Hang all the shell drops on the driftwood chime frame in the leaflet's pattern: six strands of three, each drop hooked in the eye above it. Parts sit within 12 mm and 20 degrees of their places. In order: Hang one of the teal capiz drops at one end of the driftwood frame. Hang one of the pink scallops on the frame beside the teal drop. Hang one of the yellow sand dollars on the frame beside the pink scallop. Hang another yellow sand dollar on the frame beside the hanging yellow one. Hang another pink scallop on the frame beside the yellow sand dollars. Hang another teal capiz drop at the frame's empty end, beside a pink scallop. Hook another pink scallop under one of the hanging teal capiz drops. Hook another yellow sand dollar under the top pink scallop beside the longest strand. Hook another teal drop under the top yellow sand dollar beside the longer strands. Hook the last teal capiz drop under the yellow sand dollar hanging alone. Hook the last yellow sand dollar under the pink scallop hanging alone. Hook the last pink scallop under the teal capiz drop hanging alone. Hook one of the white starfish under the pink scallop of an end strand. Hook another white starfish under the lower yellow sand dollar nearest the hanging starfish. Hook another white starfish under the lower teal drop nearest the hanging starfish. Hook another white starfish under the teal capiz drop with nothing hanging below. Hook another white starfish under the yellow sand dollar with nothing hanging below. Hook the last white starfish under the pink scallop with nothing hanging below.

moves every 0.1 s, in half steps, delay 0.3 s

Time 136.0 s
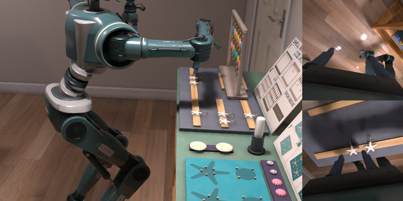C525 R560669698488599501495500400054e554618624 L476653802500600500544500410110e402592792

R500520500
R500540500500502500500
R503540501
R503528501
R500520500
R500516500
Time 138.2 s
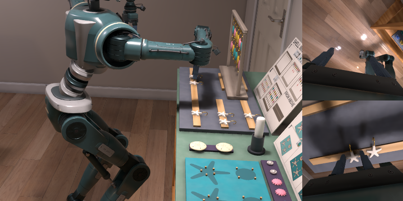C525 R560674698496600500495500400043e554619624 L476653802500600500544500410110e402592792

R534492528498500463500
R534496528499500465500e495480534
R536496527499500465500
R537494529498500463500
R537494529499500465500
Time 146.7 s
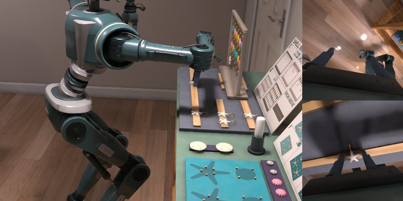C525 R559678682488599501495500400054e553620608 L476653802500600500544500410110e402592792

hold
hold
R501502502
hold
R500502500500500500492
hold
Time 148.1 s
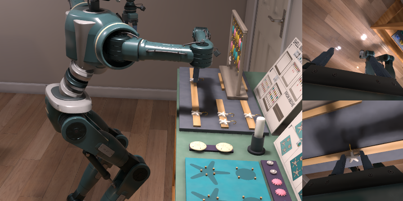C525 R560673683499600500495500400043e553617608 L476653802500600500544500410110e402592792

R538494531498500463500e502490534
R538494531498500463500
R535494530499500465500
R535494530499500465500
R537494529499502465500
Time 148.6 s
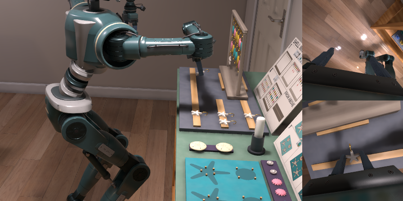C525 R568667689532595498495500400043e554611615 L476653802500600500544500410110e402592792

R535492530498502466500
R533492531497500464500
R535492530498500463500
R534492528499500465500
R532492529499500465500
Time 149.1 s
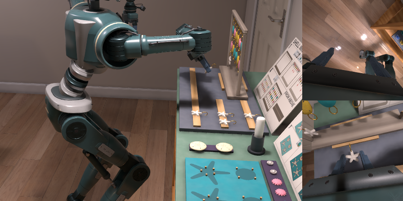C525 R579665698564576496494500400043e553609629 L476653802500600500544500410110e402592792

R533492531499500465500
R533490531497500464500
R532490529497500464500
R532490529499500465500
R531490528499500465500
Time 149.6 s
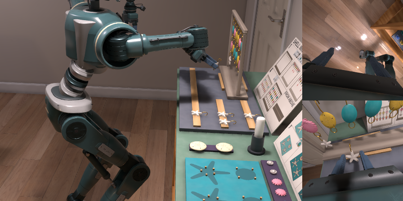C525 R587663706585553496495500400043e552610638 L476653802500600500544500410110e402592792

R534492524499500468500
R535494518498498471500e487508532
R532494510499498479500e493508519
R525496503501500490500e497506507
R513500499501500497500
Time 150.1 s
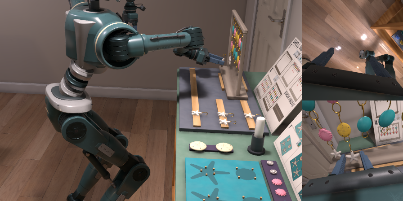C525 R597660714598520495495500400043e547614651 L476653802500600500544500410110e402592792

hold
hold
hold
hold
R507500500
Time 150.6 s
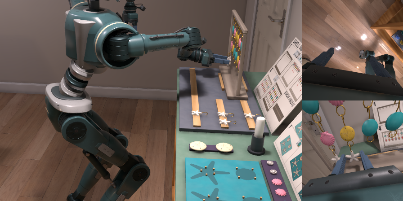C525 R602659715599512495495500400043e547615652 L476653802500600500544500410110e402592792

R514502500
R516502499
R516502499
R516504499
R512508500
R504510500
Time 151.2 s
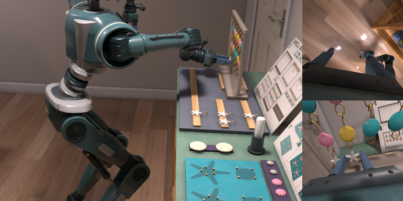C525 R605659715599512495495500400043e547616652 L476653802500600500544500410110e402592792

R500512500
R498510501
R498508501
hold
hold
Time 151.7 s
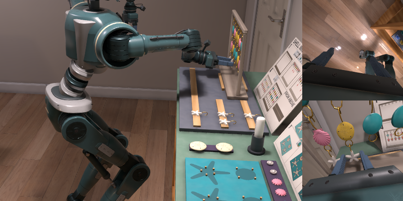C525 R607662715599512495495500400043e547617652 L476653802500600500544500410110e402592792

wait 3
R500502500500500500510
R500502500500500500505
hold
R500498500
hold
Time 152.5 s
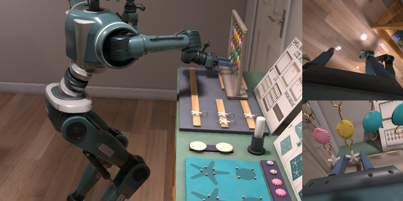C525 R606663715599512495495500400048e547618652 L476653802500600500544500410110e402592792

hold
hold
R484500501501500509500
R467500497502500518500
R459500479501500525500
R457500454500500531500
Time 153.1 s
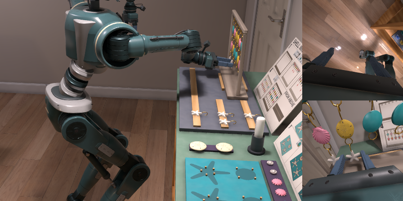C525 R606663715599513495495500400048e547617652 L476653802500600500544500410110e402592792

R465502425501500528500
R478502403501500525500e523468401
R486502394500500523500
R486502394500500523500
R486502394500502523500
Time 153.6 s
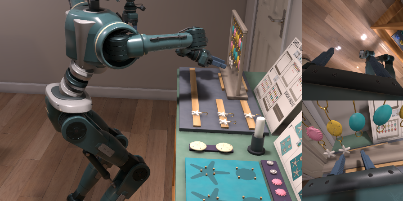C525 R596663702593537496496500400048e552610634 L476653802500600500544500410110e402592792

R485502392500502523500
R484502395500500523500
R486502394500500523500e470486380
R486502394500500523500e459490384
R487502395501500525500
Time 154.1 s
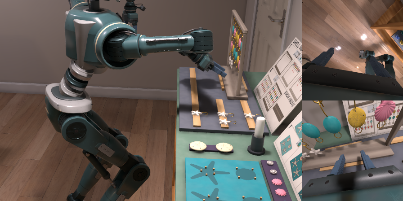C525 R591663673583556496495500400048e551606602 L476653802500600500544500410110e402592792

R496504399501500528500
R508506403501500532503
R518506416501502535500
R526508428501500535500
R529508433502500537500
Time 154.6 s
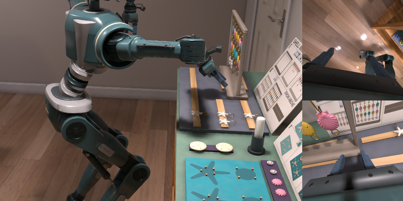C525 R588664647568573497496500400048e540605577 L476653802500600500544500410110e402592792

R529508433502500537500
R530506434501500535500
R529508433499500536503e502490503
R529506433500500538500
R529504433502500537500
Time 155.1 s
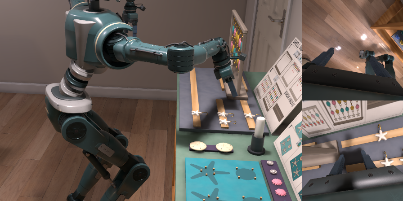C525 R595667624535594499495501400051e531608565 L476653802500600500544500410110e402592792

R527508434502498537500
R526506436501498535500
R522504451500500526500
R516502464499500517500
R509502480499500510500
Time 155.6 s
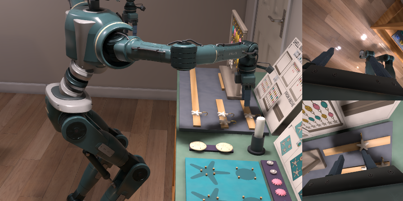C525 R602669605500600501495501400054e537607572 L476653802500600500544500410110e402592792

R503502493
hold
hold
hold
R499520498
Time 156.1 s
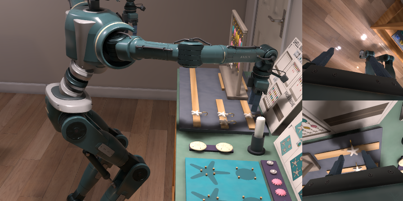C525 R604669599487599501495501400054e540607576 L476653802500600500544500410110e402592792

R497538499500502500500
R497538499
R498528501
R498522501
R500518500
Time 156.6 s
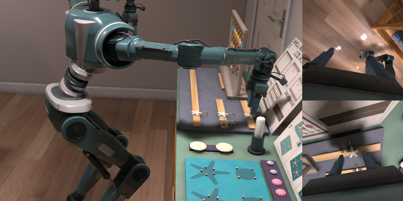C525 R604673599487599501494500400054e540608576 L476653802500600500544500410110e402592792

hold
R501504502500500500503
hold
R501504497500500500479
hold
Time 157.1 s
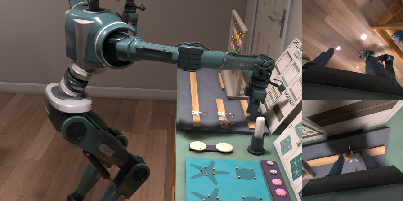C525 R604678599487599501494500400054e541610576 L476653802500600500544500410110e402592792

hold
hold
hold
hold
R501502502502500499492
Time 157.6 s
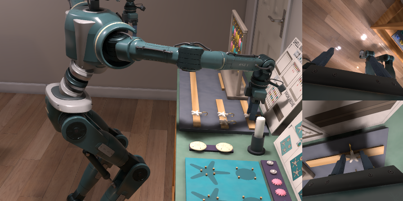C525 R604678598488599500494499400043e541610576 L476653802500600500544500410110e402592792

hold
hold
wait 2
R498486501500500493500e493488488
R499468503499500484500
R496452509500500474500
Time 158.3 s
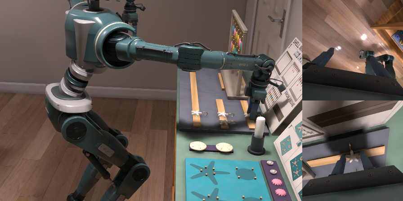C525 R604678599488599500494500400043e540610576 L476653802500600500544500410110e402592792

R491450520500500469500
R483464537498500466500
R478480556498500466500
R475488565499500465500
R472492569499500465500
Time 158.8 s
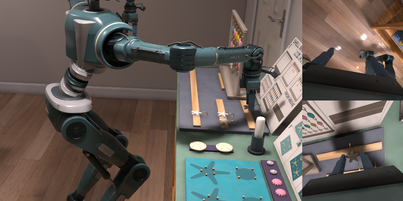C525 R602668604513599499494500400043e531608565 L476653802500600500544500410110e402592792

R471492567499500465500
R471492567501500467500e502496503
R471492567499500468500e511492510
R471492567498500466500e521490522
R471492567498500466500
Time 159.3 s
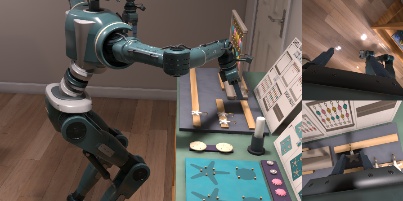C525 R596666620543590498494500400043e528609562 L476653802500600500544500410110e402592792

R473490571499500465500
R477490578499500465500
R487492586498500466500
R500494594499500468500
R509496598499500472500
